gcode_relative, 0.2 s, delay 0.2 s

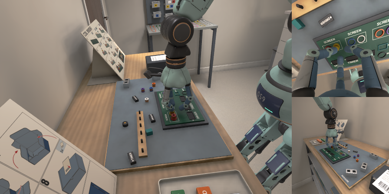R 464 83 55, 3 1 -100, -76 -65 -3, 23, tips 0 -17 143, 18 10 146, -18 10 146. Base. Camera 568 591 417, -1 -85 -52, -99 7 -9

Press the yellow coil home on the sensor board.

G91 G1 X-0.8 Y-0.5 Z13.0 A0.0 B0.0 C0.0 S28.6
M100 (thumb) 0.0 -1.4 1.0
